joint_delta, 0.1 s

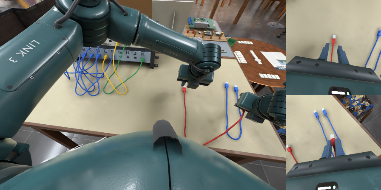R joints 101 77 -121 139 -140 77 -83, 397 -333 74, 53 -25 -81, -43 -90 0, 13. L joints 101 -11 -114 77 -98 65 -94, 490 -130 73, 41 -4 -91, -11 -99 -1, 28. Torso joints 341. Base. Head 8 52. Camera 104 10 462, 61 9 -79, 14 -99 0

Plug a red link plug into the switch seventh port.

R500500500500500499500487 L487498492490490485497500 B500500500
